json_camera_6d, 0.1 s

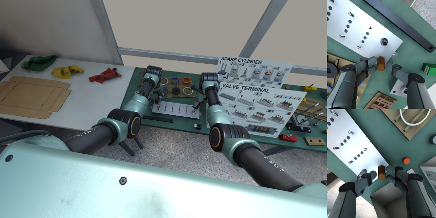R 220 -25 845, 0 50 86, 70 -62 36, 20, tips 0 -19 146, 12 18 146, -12 18 146. L -47 -62 867, 0 51 86, -93 32 -19, 21, tips 0 20 145, 12 -18 147, -12 -18 147. Base. Camera 788, 0 -50 -86
{"right": {"position": [0.220, -0.025, 0.845], "rotation": [-0.715, -0.603, 0.354, 0.699, -0.619, 0.358], "gripper": 0.020, "thumb": [0.000, -0.019, 0.146], "index": [0.012, 0.018, 0.146], "middle": [-0.012, 0.018, 0.146]}, "left": {"position": [-0.047, -0.062, 0.867], "rotation": [0.373, 0.801, -0.468, -0.928, 0.320, -0.191], "gripper": 0.021, "thumb": [0.000, 0.020, 0.145], "index": [0.012, -0.018, 0.147], "middle": [-0.012, -0.018, 0.147]}, "base": [0.000, 0.000, 0.000]}

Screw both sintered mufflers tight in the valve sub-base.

{"right": {"position": [0.220, -0.024, 0.845], "rotation": [-0.961, -0.239, 0.142, 0.278, -0.829, 0.485], "gripper": 0.020, "thumb": [0.000, -0.019, 0.146], "index": [0.012, 0.017, 0.146], "middle": [-0.012, 0.018, 0.147]}, "left": {"position": [-0.047, -0.060, 0.866], "rotation": [0.769, 0.551, -0.323, -0.639, 0.662, -0.392], "gripper": 0.021, "thumb": [0.000, 0.019, 0.145], "index": [0.012, -0.019, 0.146], "middle": [-0.012, -0.018, 0.147]}, "base": [0.000, 0.000, 0.000]}
